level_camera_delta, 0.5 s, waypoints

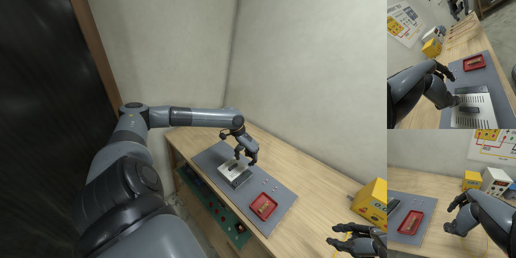R 385 465 119, -29 88 38, 88 9 46, 16, tips 17 24 123, 25 69 125, 6 44 75, -13 40 67. L 230 511 418, -1 100 -2, -89 0 45, 23, tips 16 -19 123, 26 -74 125, 6 -44 74, -13 -40 66. Base. Camera 655, 0 62 78, 100 0 0

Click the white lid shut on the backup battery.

R500500500t499500500i500501500m500500500r500500500 L505493494500500500499t500501500i500500500m500500500r500500500 B500500500
